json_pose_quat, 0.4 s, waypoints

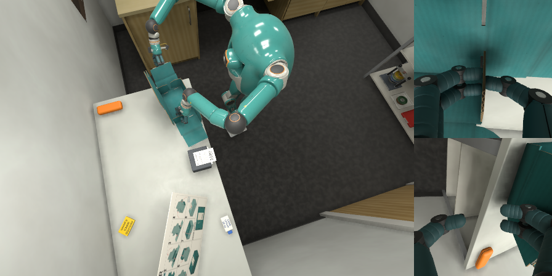R 539 -234 79, 21 49 -85, -21 87 44, 43, tips 0 -31 130, 12 29 131, -12 30 131. L 533 129 41, 36 2 -93, -7 100 0, 0, tips 0 8 128, 12 -7 130, -12 -7 129. Base. Camera 552 620 1145, -10 -27 -96, -92 39 -1
{"right": {"position": [0.539, -0.234, 0.079], "rotation": [0.130, -0.079, 0.958, 0.243], "gripper": 0.043, "thumb": [0.000, -0.031, 0.130], "index": [0.012, 0.029, 0.131], "middle": [-0.012, 0.030, 0.131]}, "left": {"position": [0.533, 0.129, 0.041], "rotation": [0.181, -0.037, 0.983, 0.004], "gripper": 0.000, "thumb": [0.000, 0.008, 0.128], "index": [0.012, -0.007, 0.130], "middle": [-0.012, -0.007, 0.129]}, "base": [0.000, 0.000, 0.000]}

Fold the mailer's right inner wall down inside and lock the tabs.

{"right": {"position": [0.538, -0.186, 0.104], "rotation": [0.161, -0.086, 0.953, 0.242], "gripper": 0.044, "index": [0.012, 0.030, 0.131]}, "left": {"position": [0.533, 0.130, 0.037], "rotation": [0.177, -0.037, 0.984, 0.005], "thumb": [0.000, -0.002, 0.123], "index": [0.012, 0.005, 0.120], "middle": [-0.012, 0.002, 0.125]}}
